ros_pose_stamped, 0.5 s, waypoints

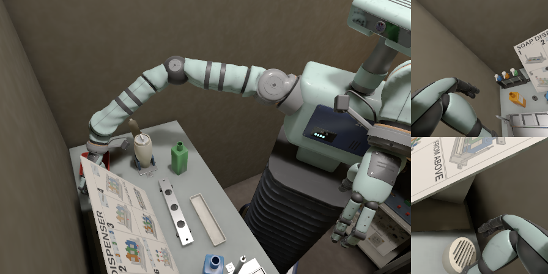R 447 -648 65, 0 0 -100, 100 6 0, 75, tips 12 -4 105, 18 83 106, 3 83 105. L 466 -36 439, 0 0 -100, -100 0 0, 81, tips 13 10 103, 18 -89 104, 3 -89 105. Base. Camera 749 -174 767, -68 -25 -69, -43 90 9
right_pose: {position: {x: 0.4466, y: -0.6481, z: 0.0651}, orientation: {x: -0.685, y: -0.728, z: 0.001, w: 0.002}}
right_gripper: {position: 0.0748}
right_thumb: {thumb_x: 0.0122, thumb_y: -0.0044, thumb_z: 0.1048}
right_index: {index_x: 0.0181, index_y: 0.0832, index_z: 0.1057}
right_middle: {middle_x: 0.0030, middle_y: 0.0828, middle_z: 0.1050}
left_pose: {position: {x: 0.4662, y: -0.0358, z: 0.4389}, orientation: {x: 0.707, y: -0.707, z: 0.000, w: 0.000}}
left_gripper: {position: 0.0806}
left_thumb: {thumb_x: 0.0127, thumb_y: 0.0103, thumb_z: 0.1033}
left_index: {index_x: 0.0178, index_y: -0.0890, index_z: 0.1043}
left_middle: {middle_x: 0.0034, middle_y: -0.0895, middle_z: 0.1053}
base: {forward: 0.0000, left: 0.0000, turn_left: 0.000}

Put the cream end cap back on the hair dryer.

right_pose: {position: {x: 0.4468, y: -0.6484, z: 0.0210}, orientation: {x: -0.685, y: -0.728, z: 0.000, w: 0.003}}
right_gripper: {position: 0.0750}
right_thumb: {thumb_x: 0.0122, thumb_y: -0.0044, thumb_z: 0.1049}
right_index: {index_x: 0.0181, index_y: 0.0831, index_z: 0.1057}
right_middle: {middle_x: 0.0031, middle_y: 0.0830, middle_z: 0.1050}
left_pose: {position: {x: 0.4662, y: -0.0361, z: 0.4387}, orientation: {x: 0.707, y: -0.707, z: 0.000, w: 0.000}}
